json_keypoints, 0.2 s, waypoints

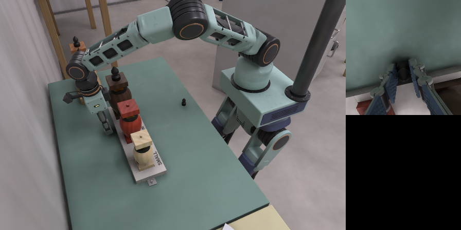R 589 -79 931, -11 1 -99, 0 -100 -1, 23. Base. Camera 633 652 1673, -28 -65 -70, -92 40 0
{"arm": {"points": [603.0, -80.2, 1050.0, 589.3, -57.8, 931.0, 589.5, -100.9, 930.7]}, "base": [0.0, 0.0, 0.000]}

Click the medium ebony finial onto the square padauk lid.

{"arm": {"points": [602.9, -80.2, 1081.2, 589.6, -62.8, 962.1, 589.7, -96.0, 961.8]}}
